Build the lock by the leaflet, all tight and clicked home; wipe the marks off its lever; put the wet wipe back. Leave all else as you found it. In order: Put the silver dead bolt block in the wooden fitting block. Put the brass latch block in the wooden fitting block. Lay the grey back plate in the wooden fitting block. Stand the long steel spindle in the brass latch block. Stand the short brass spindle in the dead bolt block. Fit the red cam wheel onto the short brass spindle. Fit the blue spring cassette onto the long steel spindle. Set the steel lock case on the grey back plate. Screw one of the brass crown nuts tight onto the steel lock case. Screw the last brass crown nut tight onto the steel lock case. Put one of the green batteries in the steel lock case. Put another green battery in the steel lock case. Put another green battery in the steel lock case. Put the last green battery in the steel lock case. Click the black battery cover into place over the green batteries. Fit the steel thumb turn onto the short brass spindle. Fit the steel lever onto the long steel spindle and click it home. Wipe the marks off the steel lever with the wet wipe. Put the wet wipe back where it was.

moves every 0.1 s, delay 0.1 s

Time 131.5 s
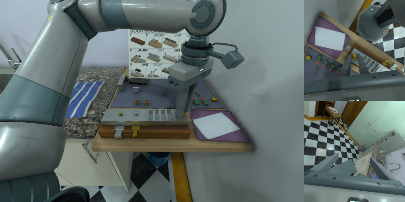C539 R478476185414550496466448579128e564460264 L525567322500600500407500462024e447504353 E522539

L500501500501573500500e507528513
L500501501501573500500
L500501501500573500500
L500501501500573500500e509529511
L500501501500573500500
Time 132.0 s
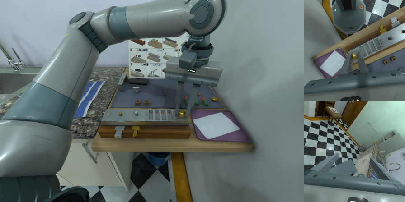C539 R478476185414550496466448579128e564460264 L525567322500600500421500561024e450516358 E522539

L500501500501570500500e508524508
L501501500501559499500e503511503
L501501500501544499500e499501500
L501501500500526500500
hold
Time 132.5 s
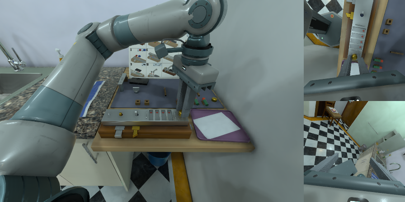C539 R478476185414551496466448579128e564460264 L525567322500600500478500598024e452520359 E522539

hold
hold
hold
L500499499
hold
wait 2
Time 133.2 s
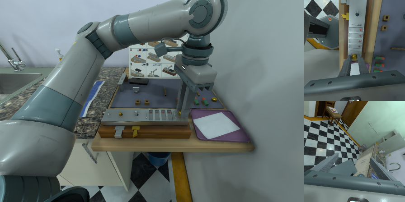C539 R478476185414550496466448579128e564460264 L525567322500600500480500598024e452520359 E522539

hold
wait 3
L500499499500499500510
L500500499500494500500
L501501500501485499500
L501501500501466499500
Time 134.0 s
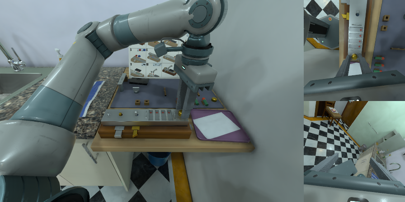C539 R478476184414550496466448579128e564460264 L525567322500600500474500596034e452519359 E522539

L500500500500449499500e492483494
L500499499500437500500
L500499499500432500500e490473490
L500499499500430500500
L500499499500430499500e490473488
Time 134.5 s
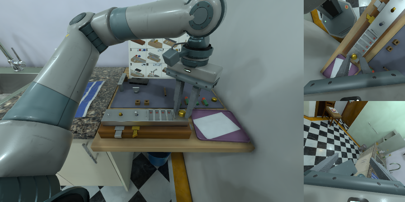C539 R478476184414550496466448579128e564460264 L525568322500600500415500553034e448510356 E522539

L499499499500430499500
L500499499500430499500e492473486
L500499499499430500500
L500499499499430500500e494472484
L500499499500430500500
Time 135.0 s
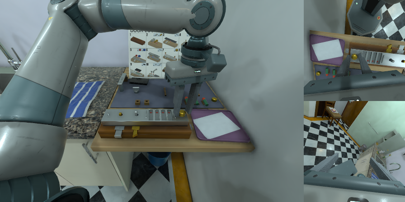C539 R478476185414550496466448579128e564460264 L525568322500600500415500447034e445499350 E522539

L500499499500430500500
L500499499500430500500e497472481
L500499499500430499500
L500498499500430500500e498470477
L500499499500430500500
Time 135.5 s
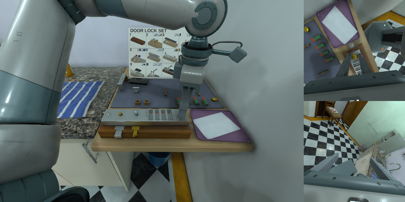C539 R478476185414550496466448579128e564460264 L525568322500600500501500400034e444487342 E522539

L500499499500430500500e501470474
L500499499500430500500
L500499499500430500500e503469470
L499499499500430499500
L499499499500430499500e507469466
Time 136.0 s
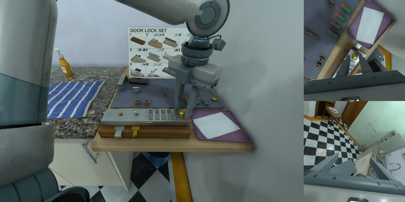C539 R478476185414550496466448579128e564460264 L525568322500600500585500448034e445474330 E522539

L500499499500432500500
L500498499500445500500e507482478
L500499499500462500500e503495493
L500499499500480500500e498504504
L500499499500492500478e498507509
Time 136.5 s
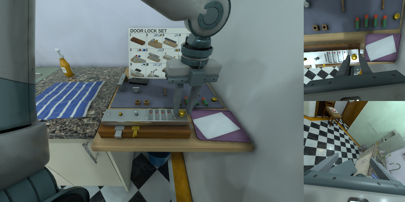C539 R478476185414550496466448579128e564460264 L525568322500600500599500516034e446468323 E522539

L500499499500504500500
L500499499501516500500
L500499499500535500500
L500499499500552500500e494524527
L500499499500564500500
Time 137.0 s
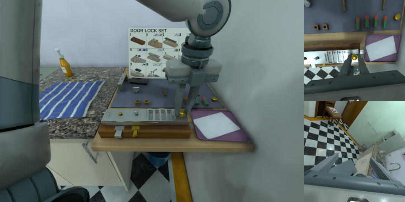C539 R478476185414550496466448579128e564460264 L525568322500600500600500496024e445473329 E522539

L500499499500569500500e496530531
L500499499500570500500
L500499499500570500500e499531528
L500499499500570500500
L500499499500570500500e501530523
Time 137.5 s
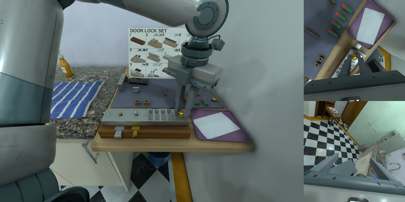C539 R478476185414550496466448579128e564460264 L525568322500600500551500414024e444486341 E522539

L499499499500570500500
L499499499501570500500
L499498499501570500500e505529519
L499498500501570500500
L500498500501571500500e506526515
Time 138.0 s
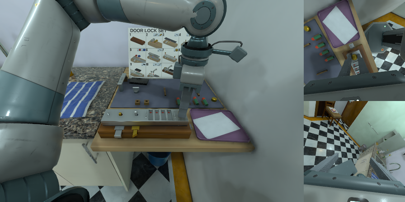C539 R478476185414550496466448579128e564460264 L525568322501600500454500411024e445498350 E522539

L500498500501571500500
L500498500501570500500
L500498500501570500500e508526513
L500498500501570500500
L500498500501571500500
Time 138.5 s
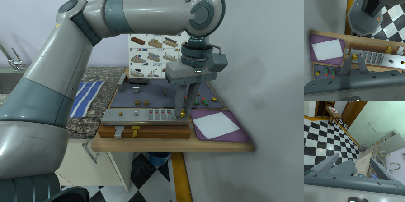C539 R478476185414550496466448579128e564460264 L525568322500600500400500493024e448510356 E522539

L500498500501571500500e509526510
L500498500501570500500
L501498500501570500500
L501498500501570500500e510525508
L501498500500571500500
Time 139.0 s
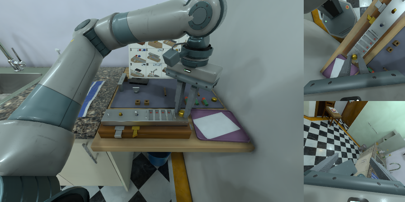C539 R478476185414550496466448579128e564460264 L525568322500600500450500587024e453521360 E522539

L501498500500568500500e510521505
L501498500500555500500e505510502
L501498500501538499500e499498499
L501498499501521499500
hold
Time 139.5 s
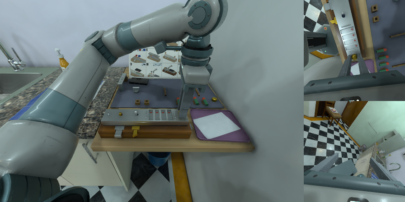C539 R478476185414550496466448579128e564460264 L525568322500600500518500598024e454525361 E522539

hold
hold
hold
L501498499500486500510
L501498499500471500509e493486497
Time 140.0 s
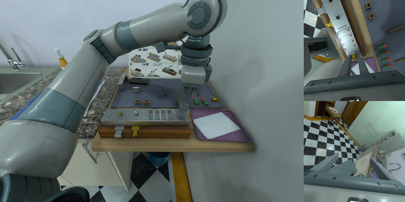C539 R478476185414550496466448579128e564460264 L525568322500600500523500597024e454525361 E522539

L501498499500452500500
L500499499500440500500
L500499498500432500500e489475492
L500499499500429500500
L500499499500428499500
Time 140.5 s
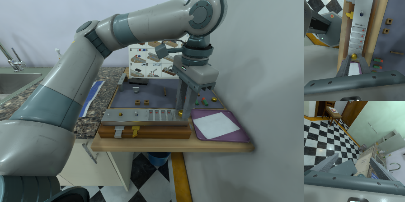C539 R478476184414550496466448579128e564460264 L525567322500600500442500581033e450515358 E522539

L500499499500428499500e489473489
L499499499500428500500
L500499499500428500500e493470486
L500499499500428500500
L500499499500428500500e493472485
